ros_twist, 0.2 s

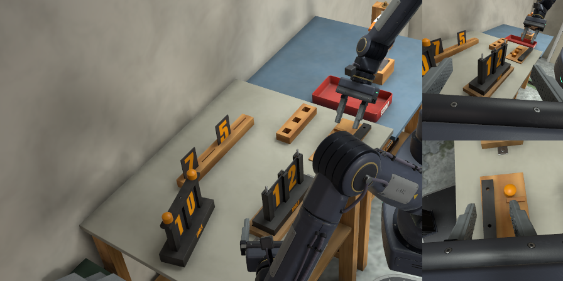R 328 -208 104, 17 61 -77, 96 -27 0, 46. L 373 333 241, 29 -95 -12, -96 -29 0, 110. Base. Camera 56 1143 1259, 36 -67 -65, -92 -37 -13

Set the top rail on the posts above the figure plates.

right_twist: {linear: {x: -0.085, y: -0.175, z: -0.079}, angular: {x: 0.17, y: -0.07, z: -0.04}}
right_gripper: {position: 0.046}
left_twist: {linear: {x: 0.000, y: -0.002, z: 0.001}, angular: {x: 0.00, y: 0.00, z: 0.00}}
left_gripper: {position: 0.110}
cmd_vel: {linear: {x: 0.000, y: 0.000}, angular: {z: 0.00}}
